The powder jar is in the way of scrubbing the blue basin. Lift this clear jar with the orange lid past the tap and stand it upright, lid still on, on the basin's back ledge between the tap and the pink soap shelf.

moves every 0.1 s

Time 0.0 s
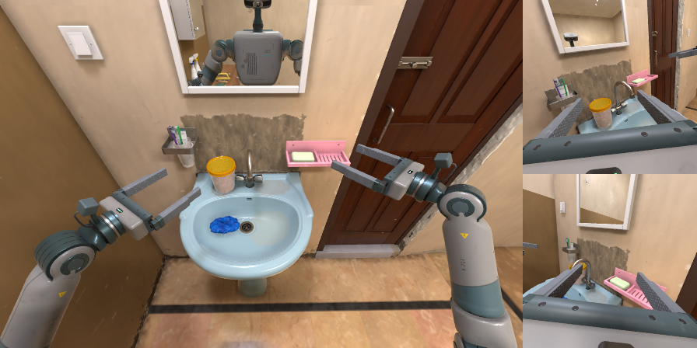C541 R562586370435507575576504565128e618642261 L443595352553507584584504446128e378644236

R500499499 L500499499
L507502494499503498500
L517507485498509496500
L527511475497514492500
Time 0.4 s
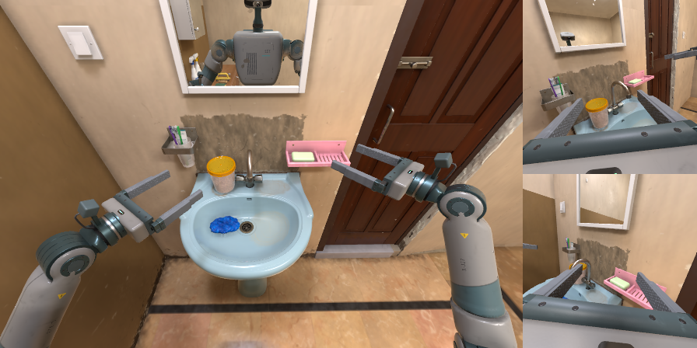C541 R562586370435507575576504565128e618642261 L446597350558507581582501442128e377643235

L533512468496518489500
L533510465495519486500
L530507464495519483500
L524502466495516480500
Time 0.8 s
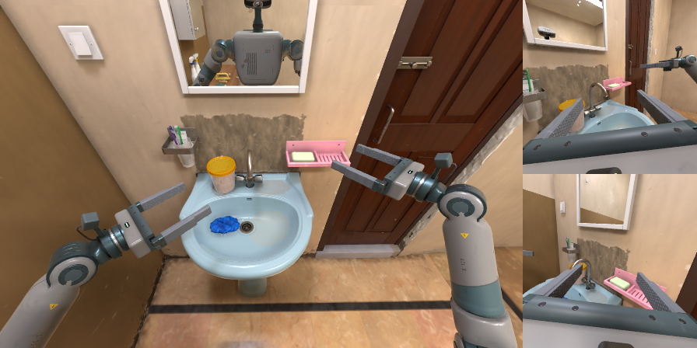C541 R562586370435507575576504565128e618642261 L456600340573501568567487427128e371639228

L518498469495514478500
L512492472496511477500
L506488475497509476500
L500484477498507475500
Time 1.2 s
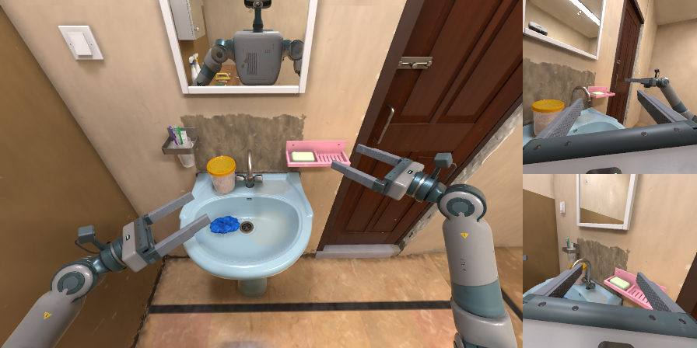C541 R562586370435507575576504565128e618642261 L460598331579485559553468421128e372639221

L494480478500505474500
L488477480502503473500
L483475481503502473500
L478475482504500473500
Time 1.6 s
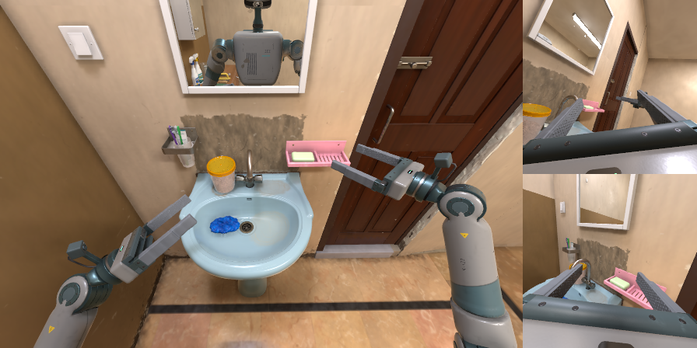C541 R562586370435507575576504565128e618642261 L457593326575465556541457419128e389649212

L473475483505499474500
L467476484506497474500
L463476485507496474500
L459478488506494475500
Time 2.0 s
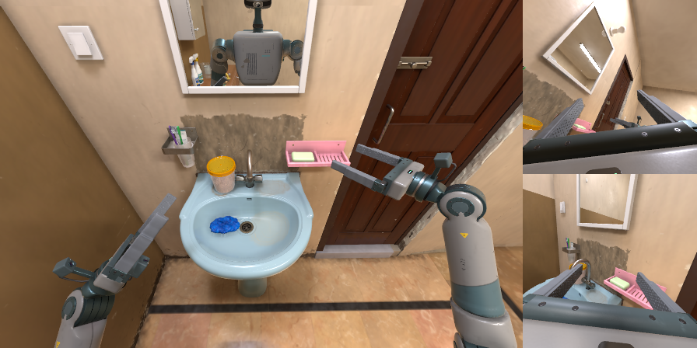C541 R562586370435507575576504565128e617642261 L446584321558440555528452417128e410656206

L456480492505493475500
L456484504502492475500
L460488518499492475500
L466494533494492476500
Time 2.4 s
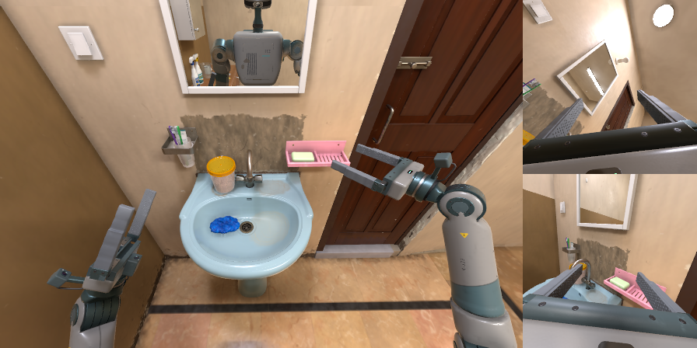C541 R562586370435507575576504565128e617642261 L433579323536427558522446418128e426659206

L473501545489493478500
L480509551485494479500
L485517554483495481500
L491526554480495483500
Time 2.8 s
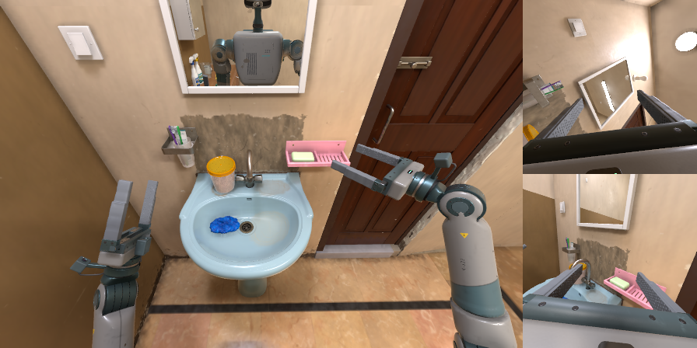C541 R562586370435507575576504565128e617642261 L427581337518429568514433427128e432662214

L497534553478496486500
L504543548476497490500
L510551542474498493500
L515557535474499498500
